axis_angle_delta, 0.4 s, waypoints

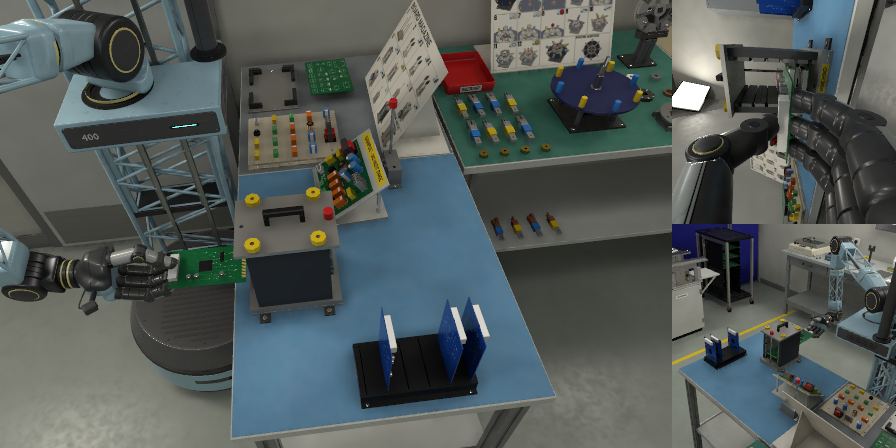R 436 83 106, 3 100 -9, 0 -9 -100, 7, tips 0 -16 176, 30 14 178, 0 14 178, -30 14 178. Base. Camera 1102 378 928, -66 7 -75, 14 99 -4

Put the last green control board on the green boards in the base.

position: 0.5 9.6 -0.2; rotation: 0.98 0.02 -0.20 2.3; gripper: 0.0; thumb: 0.0 2.4 -1.2; index: 0.0 -1.3 -0.6; middle: 0.0 -1.3 -0.5; ring: 0.0 -1.4 -0.6
